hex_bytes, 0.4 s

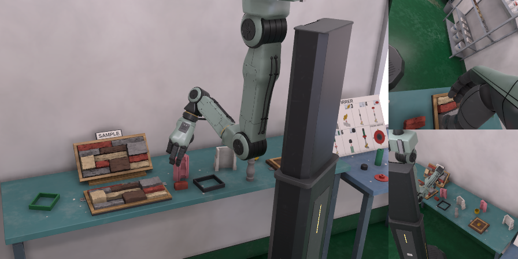R -44 834 1657, -21 95 22, -38 13 -92, 39, tips 19 27 149, 31 85 150, 8 85 150, -13 48 80. Base. Camera 1802, 1 39 92, 100 -2 0

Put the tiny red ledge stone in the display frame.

97B8DD9C782D7C94B0A91800800800800800800800800800800800800800800800
